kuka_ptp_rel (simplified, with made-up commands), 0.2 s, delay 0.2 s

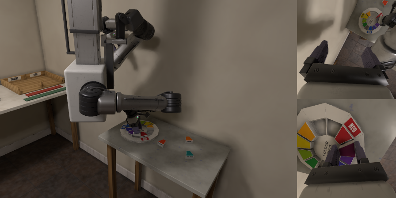R joints 87 -5 -118 128 -119 89 -25, 268 35 846, 35 -11 -93, -28 -96 0, 44. L joints 134 -14 43 137 40 111 -164, 130 374 1297, 50 -4 -87, -39 -90 -18, 94. Torso joints 465. Base. Camera 181 -1030 1534, 12 91 -41, 99 -11 5

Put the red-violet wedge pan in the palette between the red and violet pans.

R: PTP_REL {A1 -0.66, A2 -0.13, A3 -0.87, A4 -0.66, A5 -0.88, A6 -0.42, A7 0.00}
R: GRIP(34.0)
